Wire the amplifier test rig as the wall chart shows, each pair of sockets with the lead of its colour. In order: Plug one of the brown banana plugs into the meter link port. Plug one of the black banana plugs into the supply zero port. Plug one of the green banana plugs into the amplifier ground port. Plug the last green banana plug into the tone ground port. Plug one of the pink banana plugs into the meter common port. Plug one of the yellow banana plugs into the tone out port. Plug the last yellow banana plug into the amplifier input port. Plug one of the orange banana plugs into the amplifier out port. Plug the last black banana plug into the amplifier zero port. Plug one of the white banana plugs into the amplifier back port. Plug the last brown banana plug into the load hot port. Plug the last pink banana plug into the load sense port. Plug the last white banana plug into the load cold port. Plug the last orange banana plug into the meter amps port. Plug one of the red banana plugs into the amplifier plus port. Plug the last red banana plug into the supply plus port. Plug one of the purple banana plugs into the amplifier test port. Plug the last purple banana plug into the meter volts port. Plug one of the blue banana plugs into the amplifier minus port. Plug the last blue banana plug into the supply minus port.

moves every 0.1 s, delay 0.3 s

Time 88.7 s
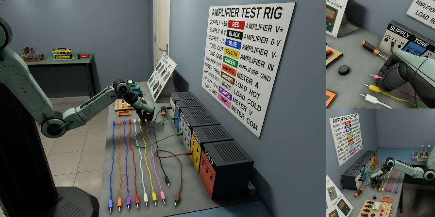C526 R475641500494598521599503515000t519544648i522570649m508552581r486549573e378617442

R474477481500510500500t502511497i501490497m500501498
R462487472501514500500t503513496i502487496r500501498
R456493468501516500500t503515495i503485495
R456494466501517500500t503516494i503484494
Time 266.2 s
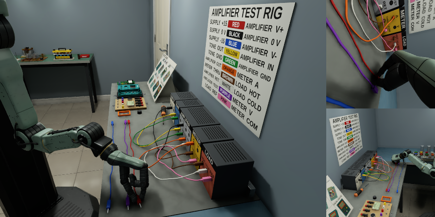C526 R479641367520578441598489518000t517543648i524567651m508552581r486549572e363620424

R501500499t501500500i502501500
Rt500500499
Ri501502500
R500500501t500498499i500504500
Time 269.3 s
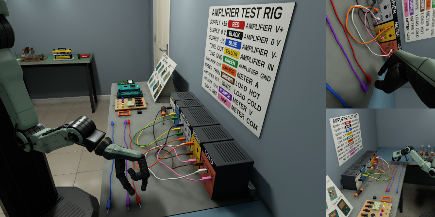C526 R479633368529578445593490534008t519537648i521575650m508553590r486548580e365620422

R500513500
hold
R499503500t501499501
Rt502499501
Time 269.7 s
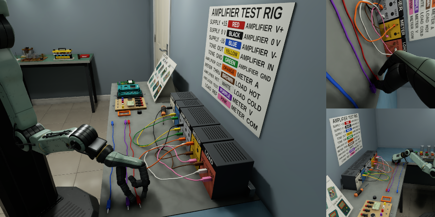C526 R479641367528578445594490533007t519538648i521575650m508553590r486548580e363620423

Ri500498500
Rt502502501i500495500
Rt502504500
Rt502504500i500495500
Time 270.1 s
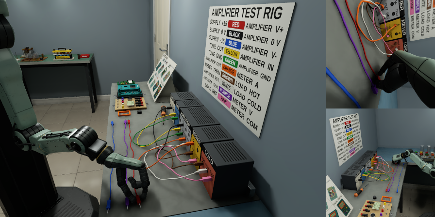C526 R479641368529578444594490533006t517539648i521575650m508553590r486548580e362620424

R501502499501500500500t502505500i500495500
Rt503505500i501495500
Rt503504499i501496499
Rt504511496i502490496m500500497r500501498
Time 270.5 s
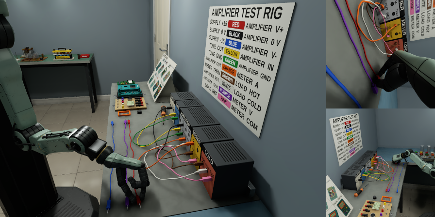C526 R479641368528578444594490533001t517541649i521570650m508553590r486548580e362620424

Rt504518494i503483493m500499496r500500496
Rt505520493i503482493
Ri503482493m500500496r500500496
Rm500500496r500500497
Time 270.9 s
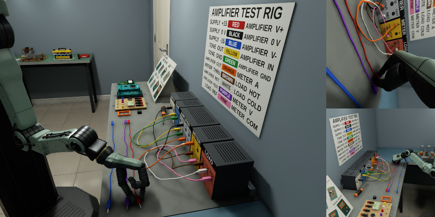C526 R479641367528578445594490533000t517542648i522568650m508553588r486549578e362620424

Rm500500496r500500497
Rm500500496r500501497
hold
R501500499m500500496r500501497
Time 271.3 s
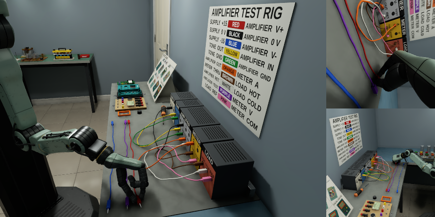C526 R479641367529578445594489533000t517543648i522568650m508552583r486548574e362620424

R502490491500498500500
R505478481500496500500m500501497r500501497
R508475467499494501500t504516495i502484494
R510478460499491501500t503511497i501489496m500501498r500501498
